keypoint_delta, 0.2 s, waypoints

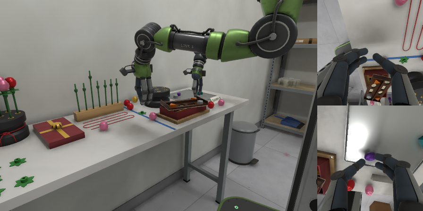R 215 284 1097, 2 100 4, 47 -4 88, 21, tips 0 -20 146, 12 18 146, -12 19 146. L -60 212 722, 2 100 -3, -50 4 87, 11, tips 0 15 145, 12 -13 146, -12 -14 147. Base. Camera 334, 0 31 95, 100 1 0

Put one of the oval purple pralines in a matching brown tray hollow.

R500509499496500493504499509t500495500i500505500m500505500 L500500500498500503502500495t500500500i500500500m500500500 B500500500
